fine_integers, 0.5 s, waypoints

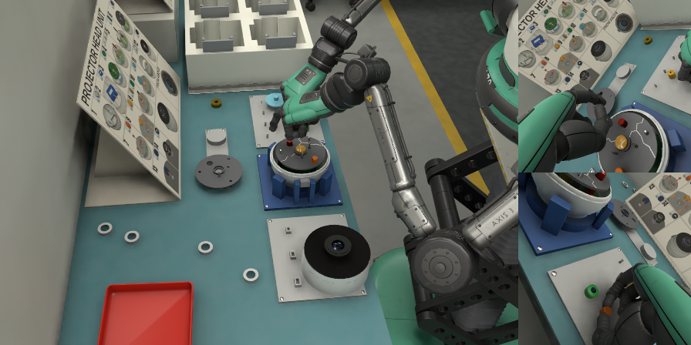R 447 -184 800, 0 1 -100, 78 62 0, 1, tips 17 34 106, 19 56 107, 6 45 63, -10 43 56, -22 42 51. L 456 15 924, 2 0 -100, -95 30 -2, 0, tips 33 -78 94, 29 -110 121, 5 -40 64, -10 -37 59, -22 -37 54. Base. Camera 502 860 1672, 3 -71 -71, -100 -4 0
44702,-18446,80047,-13647,-28239,-54,149,1747,3429,10624,1860,5641,10728,622,4515,6322,-1048,4277,5611,-2190,4191,5101,45572,1499,92354,-18442,25254,-194,0,3252,-7774,9436,2859,-10978,12112,549,-4007,6401,-984,-3744,5857,-2211,-3707,5423,0,0,0

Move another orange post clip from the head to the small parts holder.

44656,-18532,79712,-13646,-28238,-54,0,1867,4245,10205,1988,5040,10416,621,4508,6284,-1039,4267,5599,-2149,4190,5067,45626,868,92278,-19326,24613,-53,0,3244,-7770,9433,2864,-10958,12182,552,-4003,6461,-987,-3751,5839,-2197,-3708,5421,-2,-1,1
